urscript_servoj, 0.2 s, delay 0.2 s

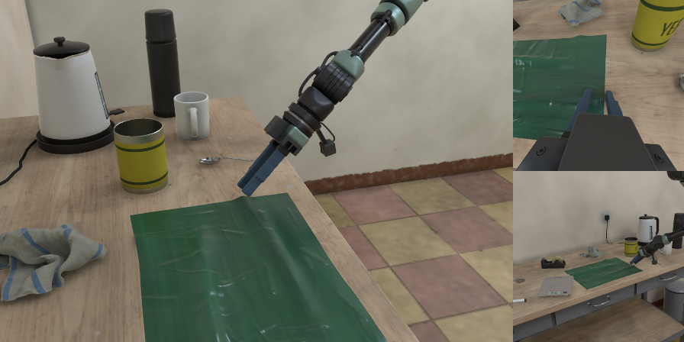R joints 83 49 -139 97 -7 -22 67, 434 60 32, 62 35 -70, 33 -93 -18, 27. Torso joints 842. Camera 348 889 490, 7 -89 -46, -100 -8 -1
servoj([1.4424, 0.8501, -2.4284, 1.6991, -0.1160, -0.3921, 1.1714])
rq_move(169)
set_torso([0.842])

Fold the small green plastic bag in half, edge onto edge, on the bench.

servoj([1.4373, 0.8361, -2.4223, 1.6625, -0.1204, -0.3685, 1.1694])
